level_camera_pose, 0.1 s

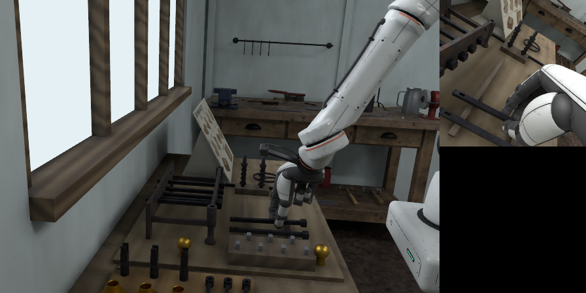R 176 431 935, -14 99 1, 6 0 100, 4, tips 21 54 176, 34 79 178, 9 80 178, -14 58 83, -30 58 75. Base. Camera 481, 1 26 97, 100 -5 0
R544608484486599501506500600004t500500500i500500500m500500500r500500500l500500500 B500500500

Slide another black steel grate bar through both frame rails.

R544600487486599501506500600000t502519493i498490496m499490495r500501497l500501498
